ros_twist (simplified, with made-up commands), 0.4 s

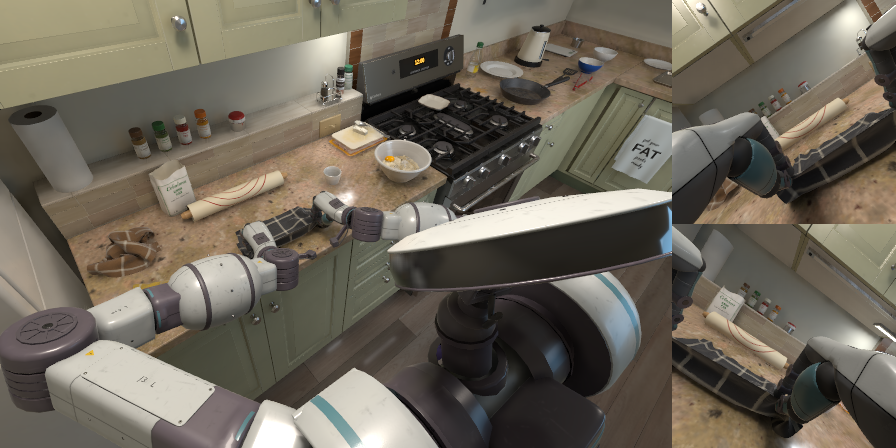R 727 -195 982, 51 0 -86, 86 0 51, 0, tips 20 46 154, 31 61 154, 6 62 154. L 727 33 984, 52 0 -85, -85 1 -52, 0, tips 19 -48 154, 30 -58 154, 5 -61 154. Base. Camera 32 287 1796, 55 -45 -71, -60 -80 4

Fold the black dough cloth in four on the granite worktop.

right_twist: {linear: {x: -0.049, y: -0.001, z: -0.050}, angular: {x: 0.00, y: -0.13, z: 0.00}}
right_gripper: {position: 0.000}
right_thumb: {thumb_x: 0.000, thumb_y: 0.000, thumb_z: 0.000}
right_index: {index_x: 0.000, index_y: 0.000, index_z: 0.000}
right_middle: {middle_x: 0.000, middle_y: 0.000, middle_z: 0.000}
left_twist: {linear: {x: -0.048, y: 0.000, z: -0.048}, angular: {x: -0.01, y: -0.14, z: -0.01}}
left_gripper: {position: 0.000}
left_thumb: {thumb_x: 0.000, thumb_y: 0.000, thumb_z: 0.000}
left_index: {index_x: 0.000, index_y: 0.000, index_z: 0.000}
left_middle: {middle_x: 0.000, middle_y: 0.000, middle_z: 0.000}
cmd_vel: {linear: {x: 0.000, y: 0.000}, angular: {z: 0.000}}
